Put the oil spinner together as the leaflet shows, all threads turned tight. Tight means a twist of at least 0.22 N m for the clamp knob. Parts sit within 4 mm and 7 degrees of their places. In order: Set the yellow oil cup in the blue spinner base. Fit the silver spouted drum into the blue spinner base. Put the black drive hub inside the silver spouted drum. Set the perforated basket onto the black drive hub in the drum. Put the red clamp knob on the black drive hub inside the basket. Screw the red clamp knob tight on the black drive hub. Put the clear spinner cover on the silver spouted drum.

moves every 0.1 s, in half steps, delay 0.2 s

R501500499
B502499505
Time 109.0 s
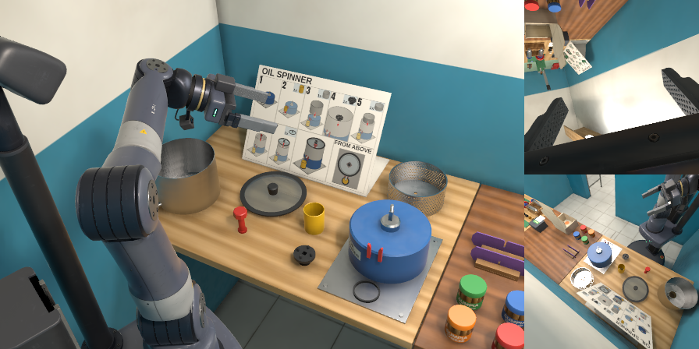C540 R491653472590543511486503599110e441626381

B508497517
B517495534
B524493549
B530492560
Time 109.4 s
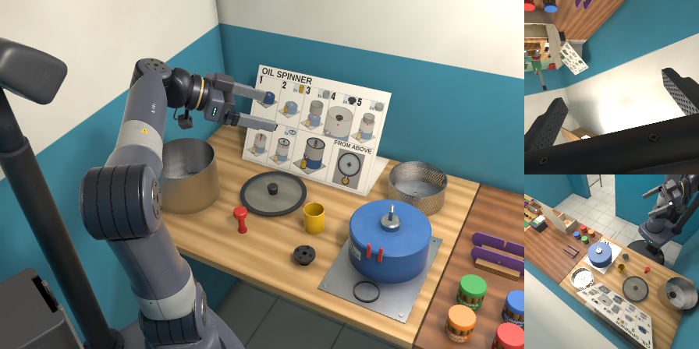C540 R490653475589543515482503598110e442626382

B533491566
B533491566
B530492563
B526493554
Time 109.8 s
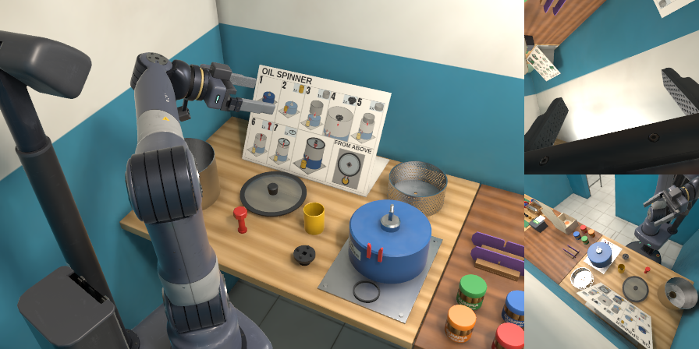C540 R487653491585543530465503594110e455626390

B520494541
B512496526
hold
hold
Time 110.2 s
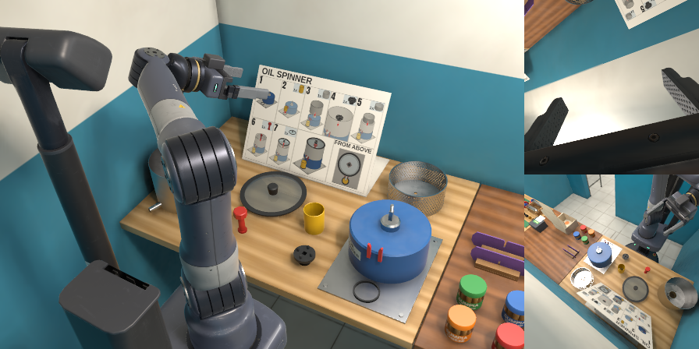C540 R482653503580543543451503587110e466626399

hold
hold
hold
R507496499497508506470
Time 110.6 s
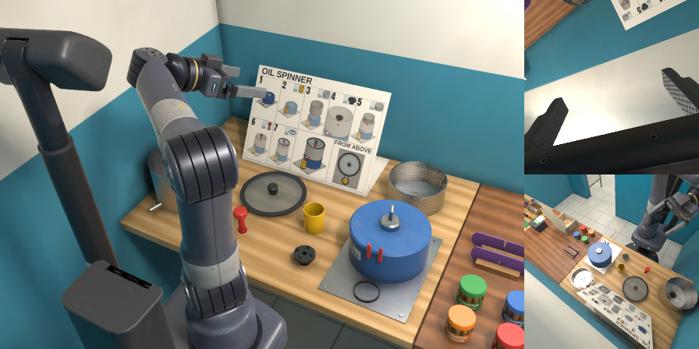C540 R481653503579543543451503587110e467626400

R513496496496516510500
R517508494494524514500
R517524492494528517500
R518534493493530518500
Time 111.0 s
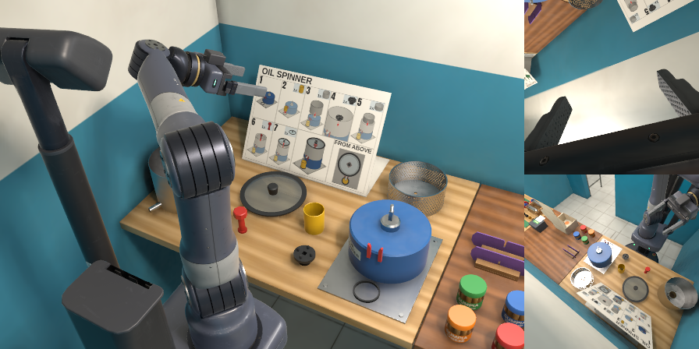C540 R482652503580546538456503590101e466625402

R518536493494530520500
R517538494494532520500
R516540493497532520500
R516542493499530518500
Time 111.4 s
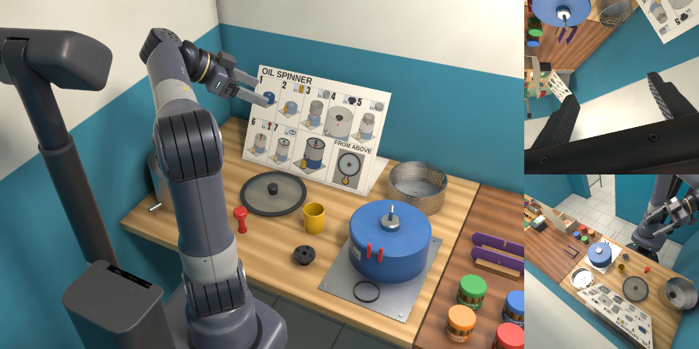C540 R486660501578560516478503598080e462624409

R517542492500530520500
R514542494500530520500
R514542494500530520500
R514544494503530520500
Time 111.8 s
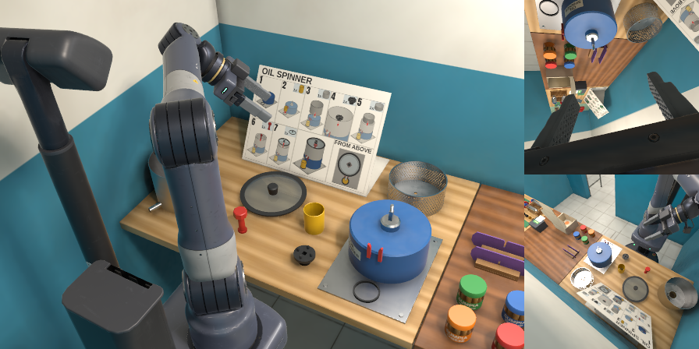C540 R490669500570571497501503600080e460623417

R516544496506530520500
R514544497506530520500
R513542496506530520500
R513542496507530518500
